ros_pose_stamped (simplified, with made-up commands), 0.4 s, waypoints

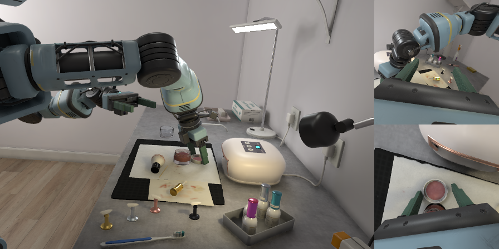R 662 -326 24, 33 -11 -94, -29 -96 1, 72. L 483 -226 204, 8 -100 1, -100 -8 2, 85. Camera -94 -929 433, 72 63 -29, 68 -73 7
right_pose: {position: {x: 0.6625, y: -0.3257, z: 0.0244}, orientation: {x: 0.973, y: -0.145, z: 0.175, w: 0.029}}
right_gripper: {position: 0.0717}
left_pose: {position: {x: 0.4829, y: -0.2264, z: 0.2038}, orientation: {x: 0.521, y: -0.471, z: 0.519, w: 0.487}}
left_gripper: {position: 0.0850}

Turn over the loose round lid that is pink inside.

right_pose: {position: {x: 0.6624, y: -0.3255, z: 0.0213}, orientation: {x: 0.974, y: -0.141, z: 0.174, w: 0.029}}
left_pose: {position: {x: 0.4827, y: -0.2263, z: 0.2036}, orientation: {x: 0.521, y: -0.471, z: 0.519, w: 0.487}}
